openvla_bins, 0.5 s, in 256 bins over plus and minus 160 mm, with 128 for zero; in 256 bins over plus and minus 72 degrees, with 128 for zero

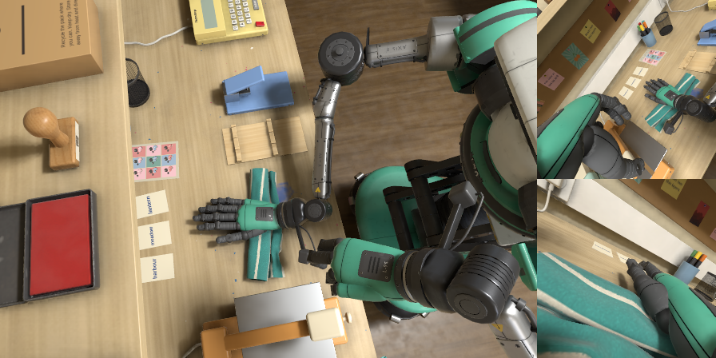R -81 135 942, -51 43 75, -86 -27 -43, 30, tips 55 104 74, 26 143 97, 5 154 102, -17 145 97, -40 123 85. L 121 131 596, 0 34 94, 96 26 -9, 60, tips 15 -9 124, 24 -84 125, 6 -84 125, -10 -41 66, -21 -39 59. Base. Camera 1651, 0 -35 -94

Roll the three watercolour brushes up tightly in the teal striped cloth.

133 128 128 128 128 128 79 129 128 128 128 128 128 128 128 128 128 128 128 128 128 128 128 128 128 128 128 128 159 128 128 128 128 128 128 128 128 128 128 128 128 128 128 128 128 128 128
